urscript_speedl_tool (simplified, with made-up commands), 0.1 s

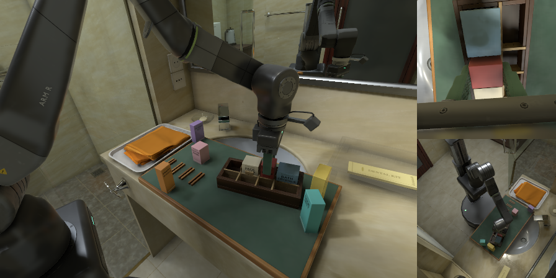R 132 368 445, -1 100 0, -43 0 -90, 42. Camera 463, -5 52 85, 100 10 0

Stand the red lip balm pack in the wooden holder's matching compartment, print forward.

speedl(in_tool([0.003, 0.002, 0.032, 0.00, 0.00, 0.00]), a=5)
rq_move(163)
